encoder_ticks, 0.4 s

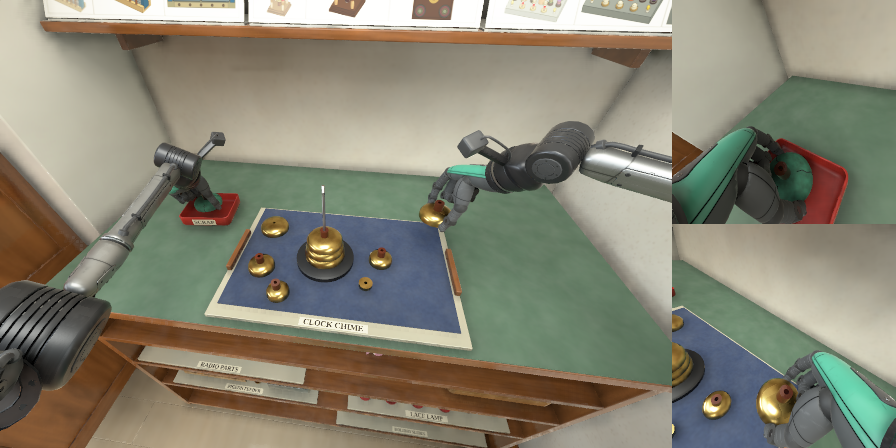R joints 97 72 -91 112 72 -51 53, 555 -230 145, 0 28 -96, 100 -1 -1, 38, tips 15 10 124, 16 82 125, 6 45 63, -10 43 56, -22 42 51. L joints 62 20 -28 52 8 -69 69, 751 313 42, 21 -17 -96, -62 -78 1, 43, tips 17 -8 125, 15 -86 125, 6 -45 63, -10 -43 56, -22 -42 51. Torso joints 245. Base. Camera 163 -5 483, 73 -4 -68, -5 -100 1
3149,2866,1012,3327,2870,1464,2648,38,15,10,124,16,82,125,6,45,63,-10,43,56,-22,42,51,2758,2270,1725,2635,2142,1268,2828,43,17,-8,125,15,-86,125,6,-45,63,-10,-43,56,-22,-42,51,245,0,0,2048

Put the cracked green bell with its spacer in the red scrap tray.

3149,2866,1012,3328,2871,1464,2648,24,17,37,120,18,55,120,6,45,63,-11,43,56,-21,41,51,2750,2259,1721,2601,2129,1302,2841,28,17,-24,123,16,-71,125,6,-44,63,-10,-42,57,-21,-41,51,245,0,0,2048
